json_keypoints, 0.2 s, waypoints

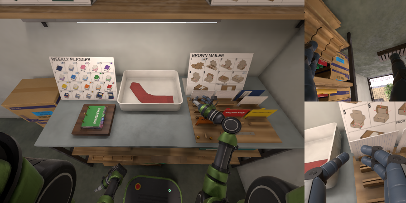R 590 -233 950, 93 7 -35, 3 -99 -12, 20, tips 0 -19 145, 12 18 146, -12 18 147. L 159 365 461, 9 49 -87, -89 44 16, 126, tips 0 75 145, 12 -74 147, -12 -74 147. Base. Head 6 53. Camera 105 7 1522, 60 6 -80, 10 -100 0
{"right": {"points": [477.8, -241.9, 991.8, 589.2, -213.5, 952.0, 590.4, -253.5, 947.3], "thumb": [0.0, -19.4, 145.2], "index": [11.5, 18.1, 146.3], "middle": [-11.5, 18.1, 146.6]}, "left": {"points": [148.4, 306.0, 564.4, 94.4, 396.9, 471.9, 223.9, 333.3, 449.1], "thumb": [0.0, 75.2, 145.4], "index": [11.5, -74.1, 146.5], "middle": [-11.5, -74.1, 146.5]}, "base": [0.0, 0.0, 0.000], "head": [0.099, 0.919]}

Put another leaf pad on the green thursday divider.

{"right": {"points": [543.9, -375.2, 1040.7, 634.9, -380.3, 960.1, 614.0, -412.2, 948.4], "thumb": [0.0, -18.9, 145.3], "index": [11.5, 18.2, 146.2], "middle": [-11.5, 18.2, 146.5]}, "left": {"points": [149.1, 306.1, 564.0, 94.2, 396.8, 471.9, 224.2, 334.3, 448.6]}, "base": [0.1, 0.1, 0.000], "head": [0.097, 0.919]}
